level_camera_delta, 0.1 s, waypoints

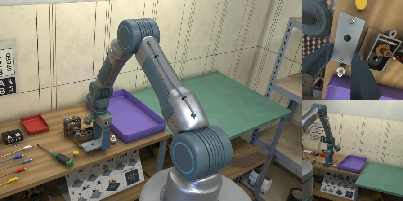R -120 896 1216, 1 100 -1, -61 1 79, 49. Camera 930, 6 48 87, 99 -12 0

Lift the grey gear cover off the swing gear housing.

R499506500501502500490
